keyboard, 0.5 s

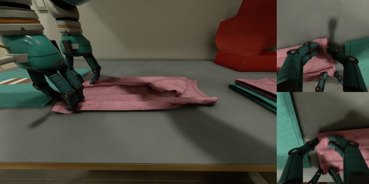R -195 142 320, 0 100 0, 100 0 3, 24, tips 0 -20 145, 12 21 146, -12 22 146. L -186 142 189, 1 100 9, -97 -2 25, 25, tips 0 21 145, 12 -21 146, -12 -20 147. Base. Head 0 31. Camera 162, 0 52 85, 100 0 0

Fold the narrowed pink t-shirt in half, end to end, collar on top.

R> d5 w1 x14 thumb 0 7 0 index 0 -5 1 middle 0 -4 1 L> d4 s1 x14 thumb 0 -7 0 index 0 5 0 middle 0 4 0
